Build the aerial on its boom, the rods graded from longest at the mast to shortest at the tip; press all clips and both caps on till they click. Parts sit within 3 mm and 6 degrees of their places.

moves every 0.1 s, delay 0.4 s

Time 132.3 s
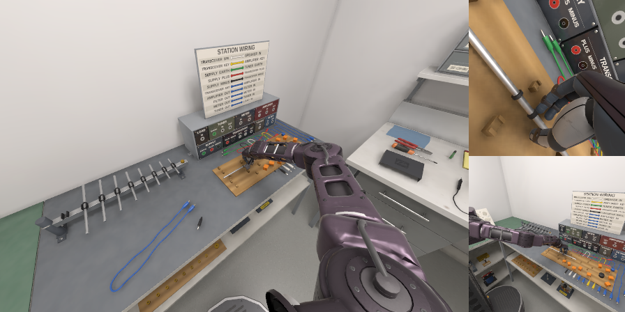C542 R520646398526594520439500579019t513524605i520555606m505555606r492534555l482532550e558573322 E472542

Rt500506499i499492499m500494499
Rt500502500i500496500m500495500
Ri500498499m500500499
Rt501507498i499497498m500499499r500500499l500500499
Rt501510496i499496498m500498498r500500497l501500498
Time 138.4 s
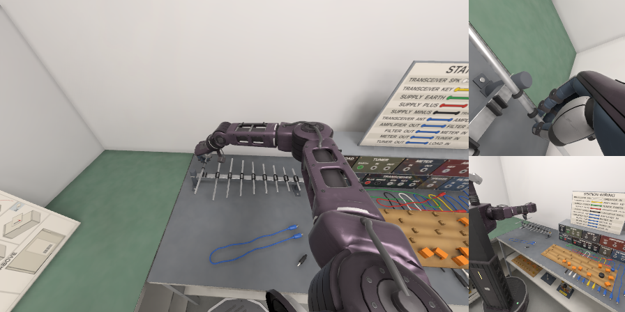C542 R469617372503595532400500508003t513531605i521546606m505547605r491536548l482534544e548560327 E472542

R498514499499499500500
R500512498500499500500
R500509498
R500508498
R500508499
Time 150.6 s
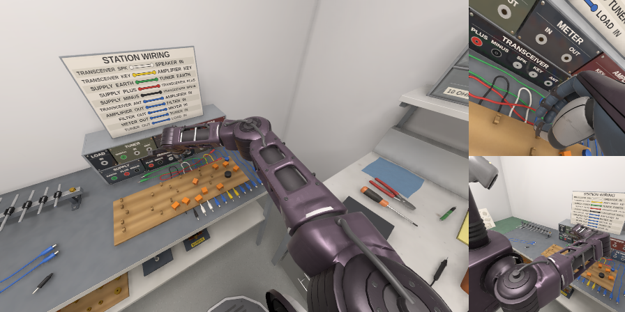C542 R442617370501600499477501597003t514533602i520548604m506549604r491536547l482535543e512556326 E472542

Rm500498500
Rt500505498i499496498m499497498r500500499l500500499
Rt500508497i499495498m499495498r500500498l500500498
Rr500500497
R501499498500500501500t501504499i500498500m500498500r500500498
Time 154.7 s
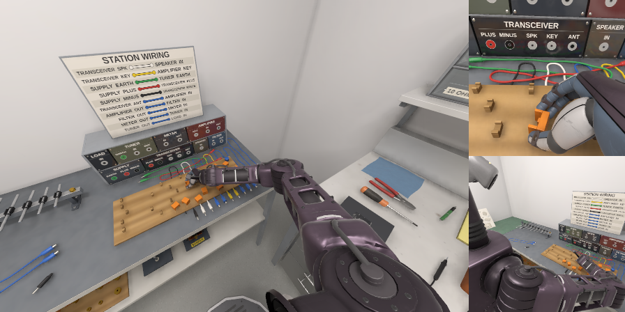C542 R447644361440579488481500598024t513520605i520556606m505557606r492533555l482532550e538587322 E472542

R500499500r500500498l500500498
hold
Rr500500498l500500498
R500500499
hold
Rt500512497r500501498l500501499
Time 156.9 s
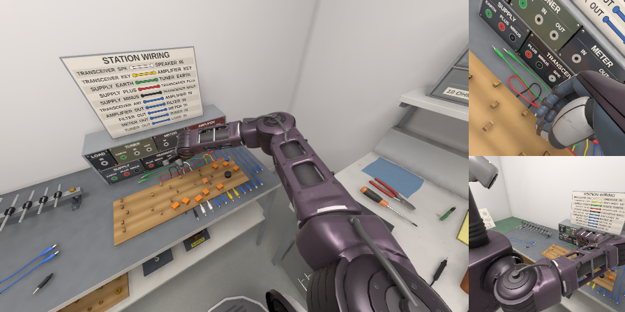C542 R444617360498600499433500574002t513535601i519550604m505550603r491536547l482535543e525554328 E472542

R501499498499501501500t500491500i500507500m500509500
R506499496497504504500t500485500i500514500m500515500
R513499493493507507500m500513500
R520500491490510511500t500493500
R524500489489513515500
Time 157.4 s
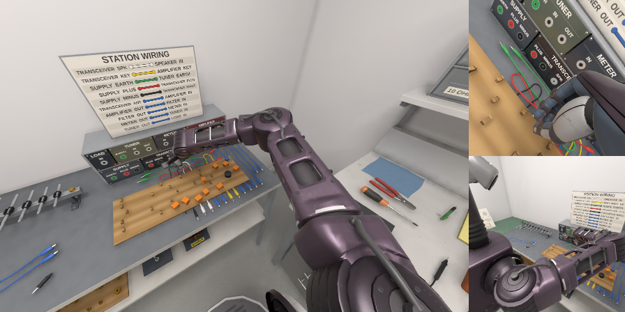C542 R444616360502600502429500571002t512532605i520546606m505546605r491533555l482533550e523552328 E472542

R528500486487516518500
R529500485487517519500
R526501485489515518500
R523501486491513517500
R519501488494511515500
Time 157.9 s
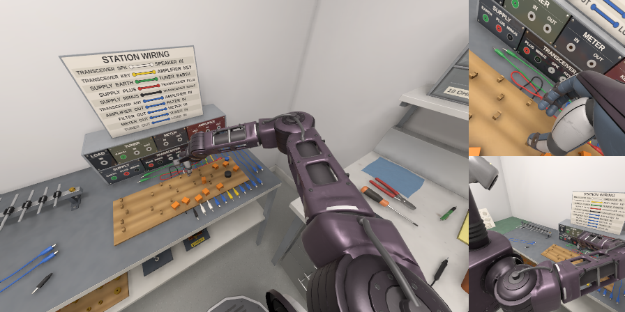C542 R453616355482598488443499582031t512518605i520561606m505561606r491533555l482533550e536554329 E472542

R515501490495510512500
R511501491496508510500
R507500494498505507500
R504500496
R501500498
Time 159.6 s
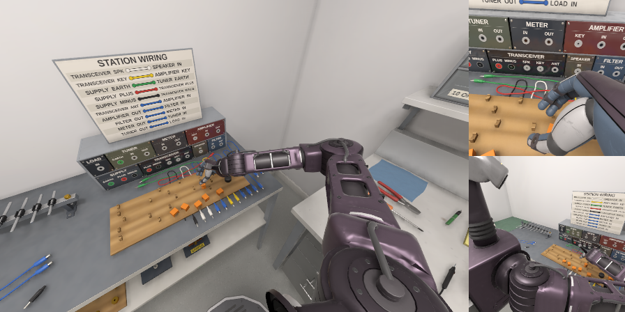C542 R467616347441579483472499596031t512517605i520561606m505561606r491533555l482533550e565568322 E472542

hold
hold
hold
hold
hold
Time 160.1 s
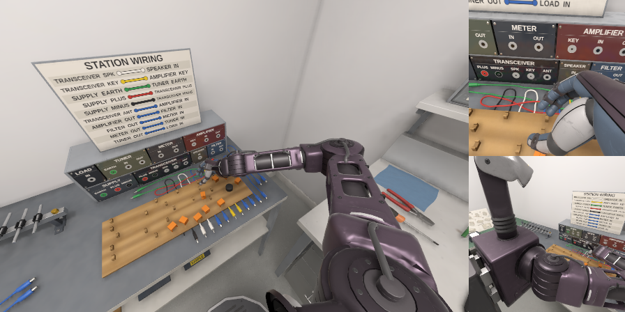C542 R468616346441579483472499596031t512517605i520561606m505561606r491533555l482533550e565568321 E472542

R500500498
R499506499
R499514499
R499521499
R500526499
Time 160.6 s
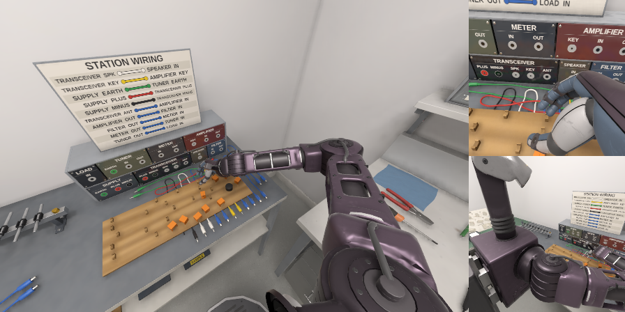C542 R468617347441579483472500596031t512517605i520561606m505561606r491533555l482533550e565568320 E472542

R500525499
R500522499
R499519499
R500514499
R500507499
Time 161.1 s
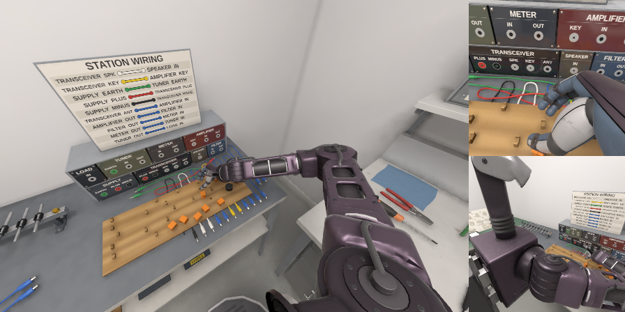C542 R467625347441579483472500596031t512517605i520561606m505561606r491533555l482533550e564573320 E472542

hold
hold
R499504498
R499508498
R499510499
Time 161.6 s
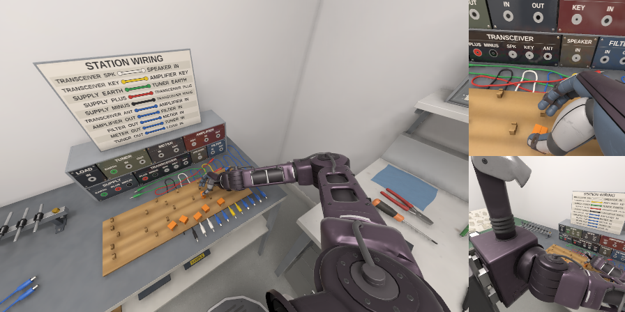C542 R468634347441579483472500596031t512517605i520561606m505561606r491533555l482533550e563578319 E472542

R499510500
R499511499e497504500
R500510499
R500508499
R499507499t500507500i500493500m500494500
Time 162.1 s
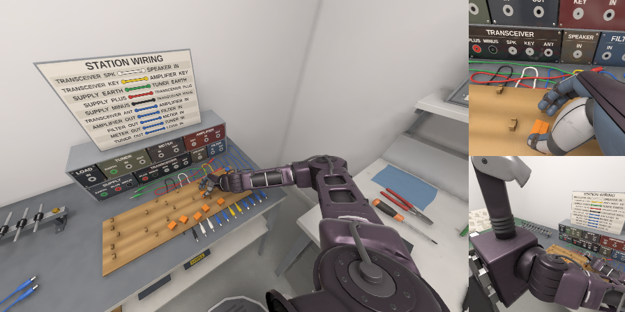C542 R467637347441579483472500596031t512517605i520561606m505561606r491533555l482533550e562580319 E472542

R499505499
R500503499t500506500i500492500m500494500
R500502499t500505500i500492500m500494500
Rt500502499i500496499m500498499
Rt500507498i499495498m500497498l500500499
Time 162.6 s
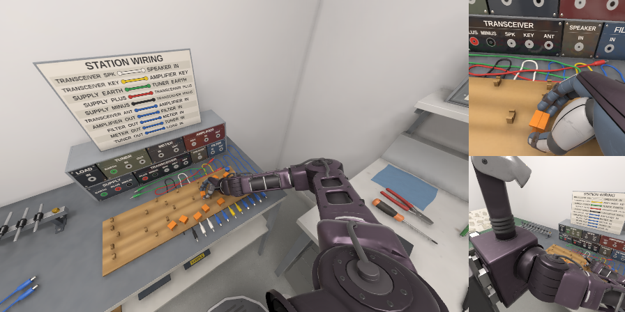C542 R467642347441579483472500596024t512521605i520557606m505558606r491533555l482533550e561583318 E472542

Rt501513496i498494497m499496497r500500498l500500498
Rt501514496m499495498l501500498
Ri499494498r500500497l501501498
R499498499l501501498
R499491499m500494498r500500498
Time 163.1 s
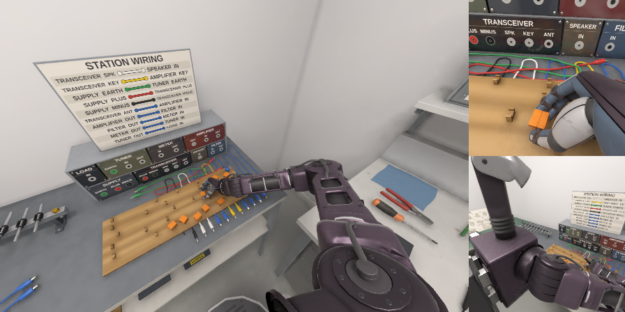C542 R467643347441579483472500596018t513523605i520553606m506555605r491533555l482533550e561583318 E472542

R499482500i499493498r500500498l500500498
R496475499502496496500
R493473498503491492500r500500498l500500498
R488481496505485486500
R484490495508481482500e471466517
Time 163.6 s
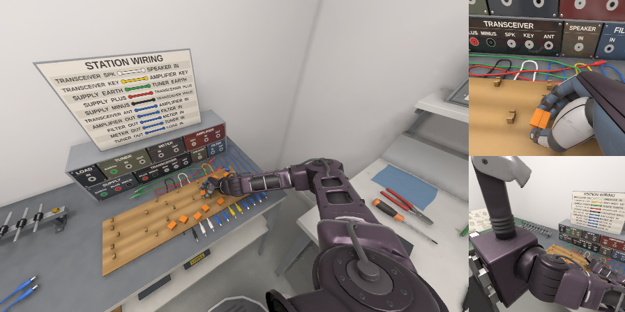C542 R467641347441579483472500596017t513524604i520553606m505555605r491533551l482534546e561583318 E472542

R483495495511478480500r500501498l500501499
R483497494513477480500
R483499493515477482500
R483499492517477483500
R483499492518477484500
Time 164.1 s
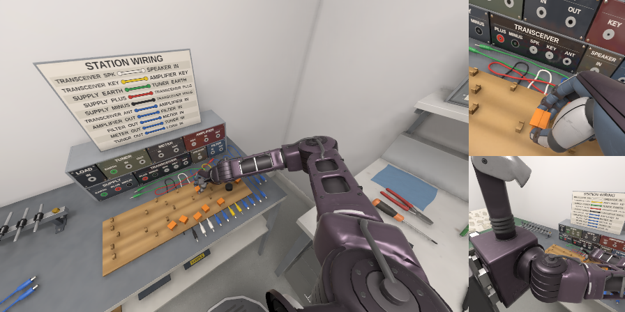C542 R463632345465591480450499586017t513524604i520552605m505555605r492533549l482534544e554569325 E472542

R483499490519477486500e467485502
R484500490520477488500
R485500490521477489500t500512496i500494498r500501499l500501499
R486500490520478492500
R487500489520479494500
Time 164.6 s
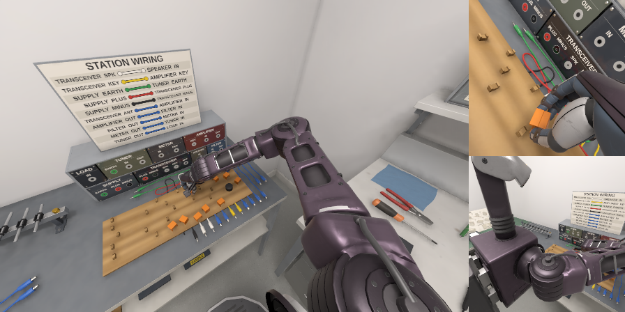C542 R455632343501600502418500557017t513524604i520552605m505555605r492534548l482535544e536558329 E472542

R488501490519481496500
R490502492517484497500
R492503493513487498500
R494505493511488499500
R496508495508491500500
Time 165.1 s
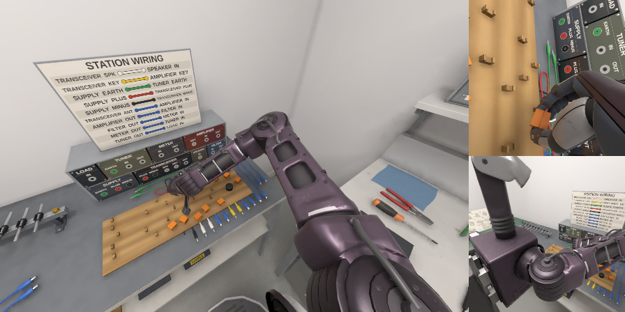C542 R448632339508591541402500519017t512524604i520552605m505555605r492535547l481536543e524555328 E472542

R497510497505495501500e497510499
R498507498503498500500
R499502498501499500500
hold
hold
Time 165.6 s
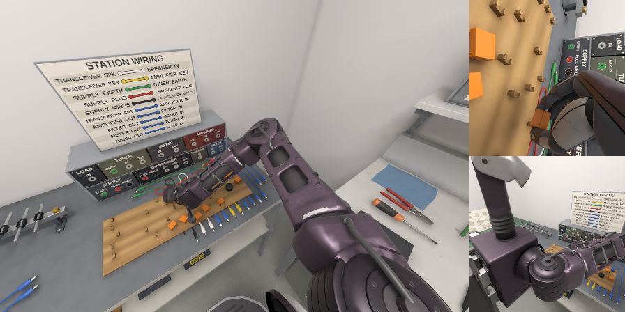C542 R444634337499580560400500498017t512524604i521552605m505555605r492535547l481536543e520559328 E472542

R500505498
R500510498
R500513498
R500513499
R500510499t502513497r500501500
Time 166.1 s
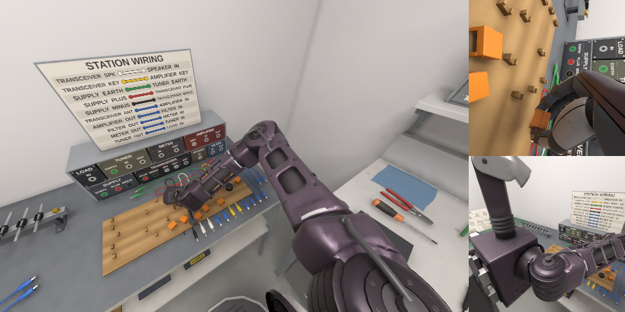C542 R444636337498579562400500496017t512524604i521552605m505555605r492535547l481536543e520560328 E472542

R499508498t502510498i499496499m500496499
R499505498t500503500i500499500m500498500
Rt500499500i500501500m500501500r500499500
Rt500497500i500503500m500503500
Rt500496500i500505500m500505500
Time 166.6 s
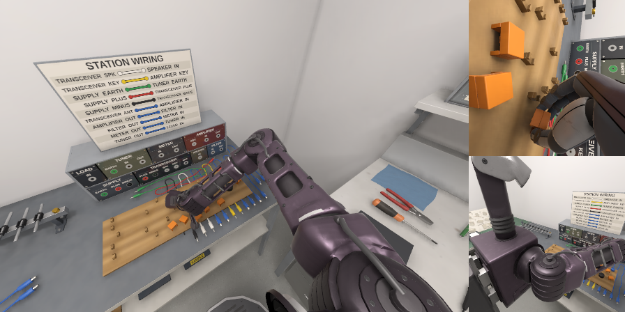C542 R444642337498579561400500497017t512524604i521552605m505555605r492536547l481536543e520565327 E472542

Rt500494500i500510500m500506500r500500503l500499503
Rt500497500i500511500m500503500r500499503l501498504
Ri500511500r500499506l501497504
Rt501500500i500510500l501499503
Ri500509501r500500502l500500503
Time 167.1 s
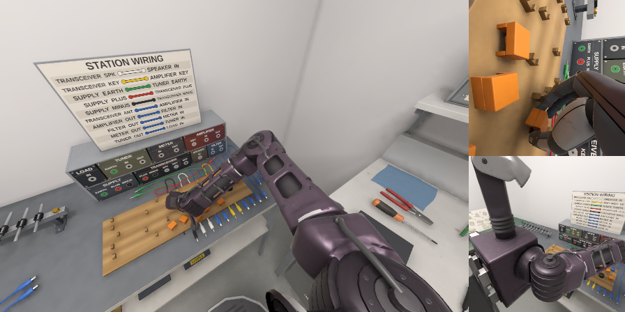C542 R444643337498579561400500497024t512520605i520554605m505559605r492535547l481535543e519567327 E472542

R498499499i501509501r500500502
R498493499i501509501
R498485498i502508501r500500502l500500501
R499479499i501501501e499479502
R500476499i500495500e501478502
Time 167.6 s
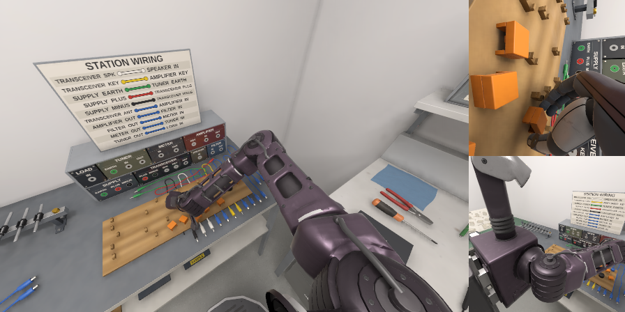C542 R444643337498579562400500497031t513517605i519560604m505561605r492534553l482533548e519567327 E472542

R501479499i500494500
R500484499
R499491499i500498500
hold
R499499499
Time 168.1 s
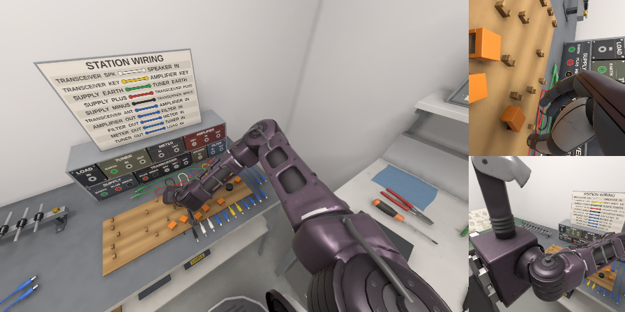C542 R444634337497579561400500496033t513517605i520565606m505561605r492534555l482533550e520559328 E472542

R500499499
hold
Re508511501
Re516524501
R499500499e518533499
Re517533497
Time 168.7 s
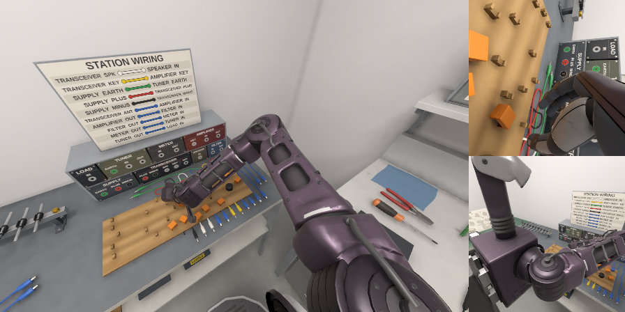C542 R444631337498579561400500497032t513517605i520562606m505561605r492534555l482533550e521556328 E472542

Re515534495
Re514534493
Re512534491
Re510534489
R500499499497500500500e508522492
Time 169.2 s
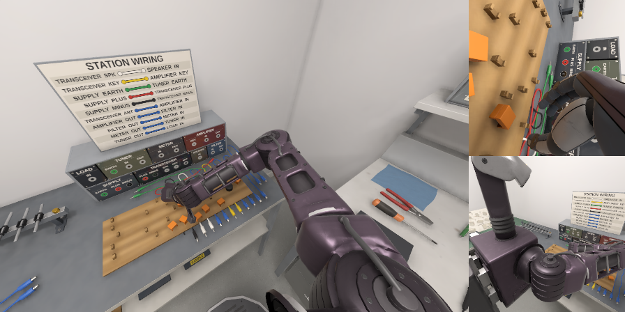C542 R444631337498579561400500497032t513517605i520562606m505561605r492534555l482533550e527568328 E472542

R500499500491499499500e505503499
R500499501484498499500
R500498502478498499500
R500498503475498498500
R499498503475497498500
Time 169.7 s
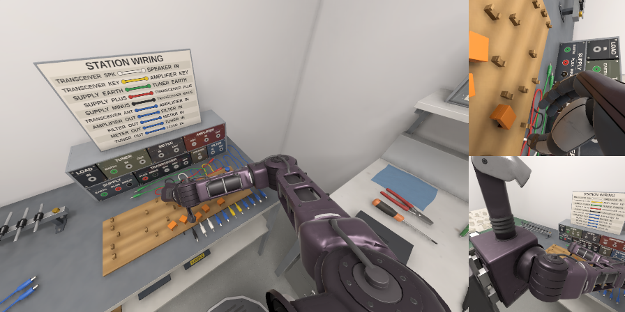C542 R444631337498580560400500497032t513517605i520562606m505561605r492534555l482533550e533584323 E472542

R499499502477497499500
R499501501479498499500
R500505500484499499500
R500509499491499499500
R500508498496499500500
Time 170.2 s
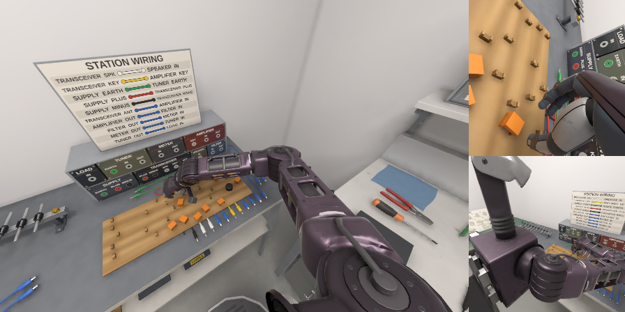C542 R444631337499597525400501492032t513517605i520562606m505561605r492534555l482533550e533577326 E472542

hold
hold
hold
R499500499
R499501499500500499500
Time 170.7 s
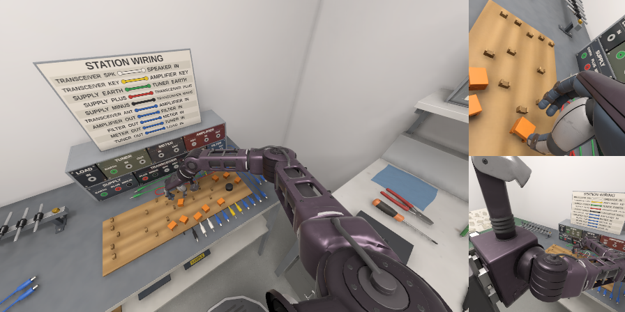C542 R444634337500600501401500489032t513517605i520562606m505561605r492534555l482533550e530578325 E472542

R499507499
R500512499
R500514499500501500500
R500513499
R499511499
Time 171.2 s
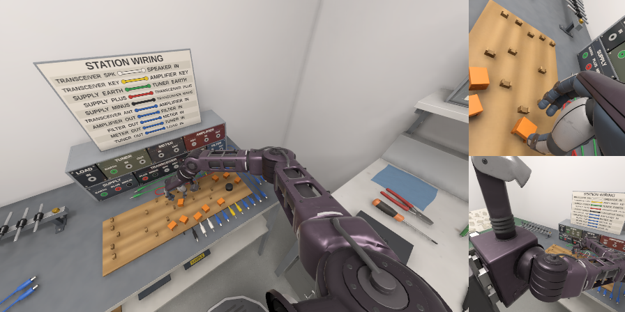C542 R444635338500600500401500489032t513517605i520562606m505561605r492534555l482533550e530579325 E472542

R499509498t500505500i500494500m500495500
R500506499
R500504499t500505500i500494500m500495500
Rt500505500i500494500m500495500
Rt500504500i500494500m500495500
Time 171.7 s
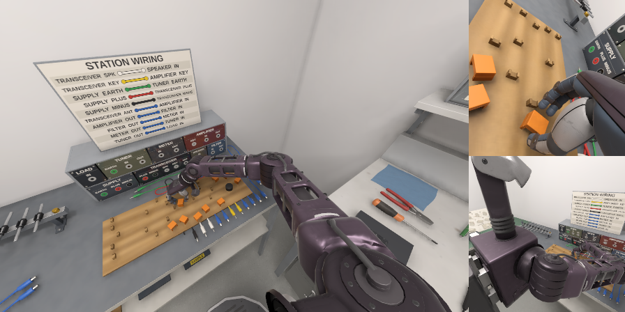C542 R444642338500600500400500490031t513517605i520561606m505561605r492534555l482533550e529582324 E472542

Rt500501500i500498500m500499500
Rt500506498i499497498m500498498
Rt501511497i499496498m500497498r500500497l501500498
hold
R500497499i499495499m499496499
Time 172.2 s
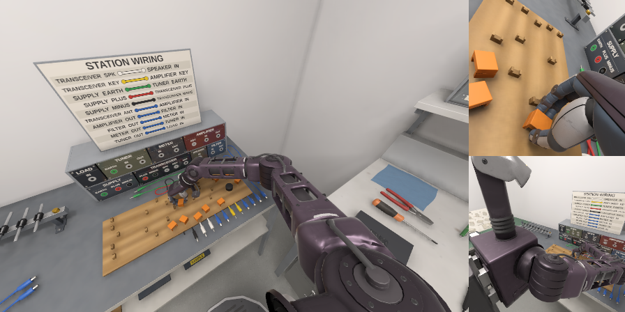C542 R444643338500600500400500490019t513522605i521553606m505554606r492534555l482533550e529583324 E472542

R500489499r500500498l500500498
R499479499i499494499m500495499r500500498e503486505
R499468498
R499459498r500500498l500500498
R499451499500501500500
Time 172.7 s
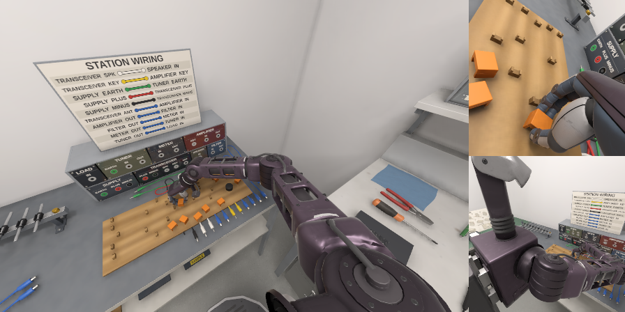C542 R444642338500600500400500490018t513523604i520554605m505554605r492534552l483533548e529583323 E472542

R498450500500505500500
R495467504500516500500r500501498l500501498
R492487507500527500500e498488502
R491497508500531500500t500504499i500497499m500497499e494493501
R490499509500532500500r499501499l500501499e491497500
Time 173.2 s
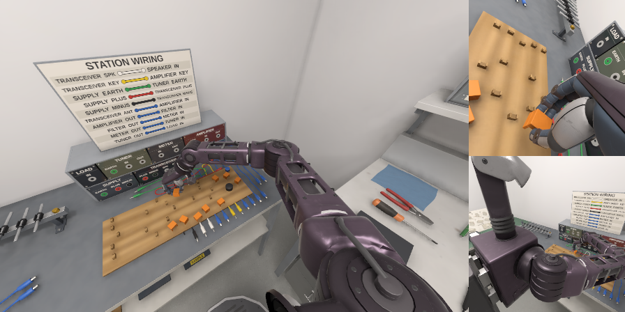C542 R444622338500600500400500492018t513523605i520553606m506554606r492534550l482533545e531574327 E472542

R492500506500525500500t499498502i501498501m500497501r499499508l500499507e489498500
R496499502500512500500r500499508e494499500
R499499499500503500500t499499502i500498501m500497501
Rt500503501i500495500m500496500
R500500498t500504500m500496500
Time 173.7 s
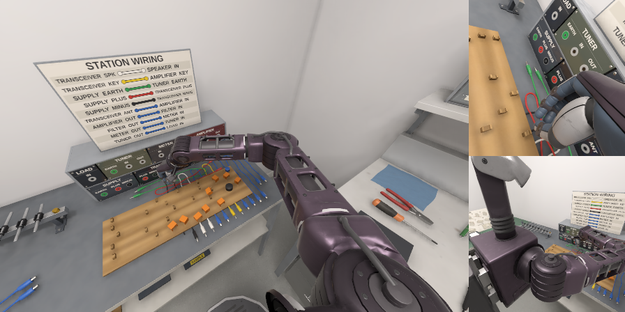C542 R440616342500600500408500540002t513533602i519547604m506548604r492535548l482535543e529568328 E472542

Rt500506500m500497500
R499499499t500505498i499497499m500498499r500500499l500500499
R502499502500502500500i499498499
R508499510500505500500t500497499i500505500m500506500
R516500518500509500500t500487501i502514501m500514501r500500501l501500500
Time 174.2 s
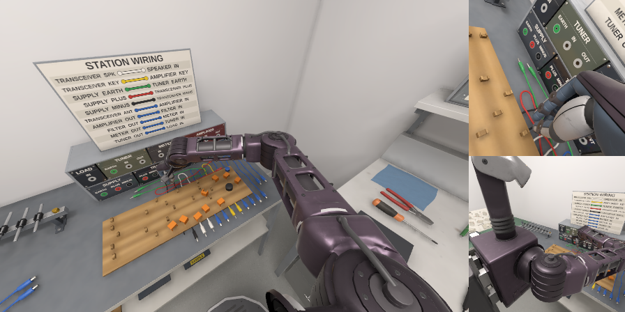C542 R440616343500600500411500545000t513533605i520542606m506543605r492534556l482533550e527567328 E472542

R523500526500513500500t500483501i501518501m500517501
R529499531500516500500i499514500
R535499534500518500500i499507499
R541499537501520500500e525497499
R545500537501521500500e527495498
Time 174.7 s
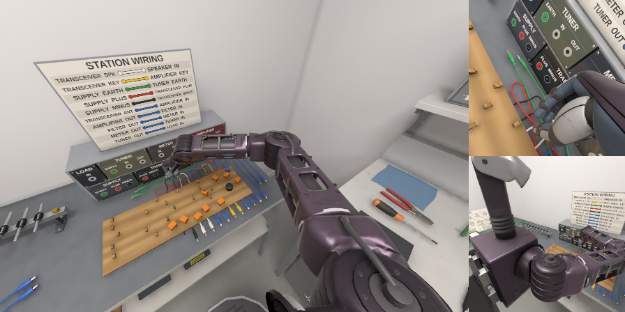C542 R445616349500600500416500554011t513528605i521551606m506552605r492534555l482533549e530567328 E472542

R547499535500521500500
R548499532500521500500
R550499531500521499500
R551500528500521499500
R552499525501521500500
